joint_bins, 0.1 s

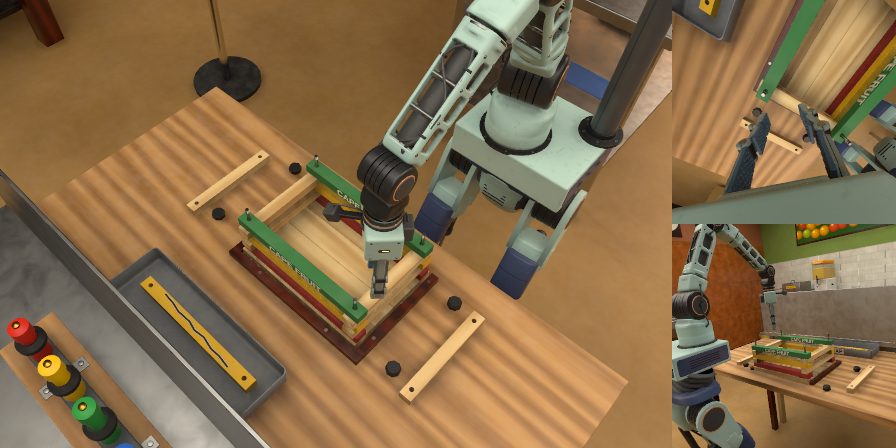R joints -12 23 -13 110 7 47 40, 482 9 203, 1 -1 -100, -70 -71 0, 52. Torso joints 401. Base. Camera 940 347 1154, -42 -40 -81, -68 73 -1

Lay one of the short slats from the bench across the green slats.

123 130 135 132 125 122 118 96 128 128 128 128
